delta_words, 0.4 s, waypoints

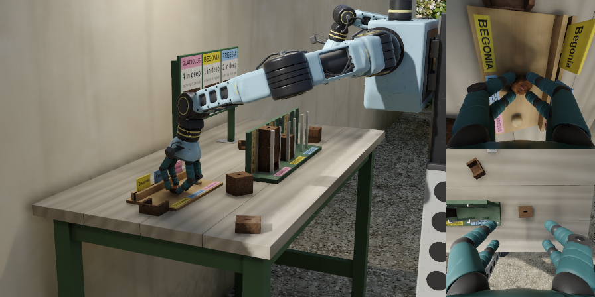R 358 259 2132, -24 97 11, 42 0 91, 74, tips 19 -45 131, 19 45 131, -19 45 131, -19 -45 131. L -117 468 1522, -21 97 10, -87 -23 44, 16, tips 18 16 131, 19 -16 130, -19 -16 130, -19 16 130. Base. Camera 498, 0 24 97, 100 0 0

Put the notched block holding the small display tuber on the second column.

R right 0 open 1t500500500i500500500m500500500r500500500 L left 16 down 1 near 50 tipnear 2 tipright 3 open 5t500503500i500497501m500497501r500503501 B500500500
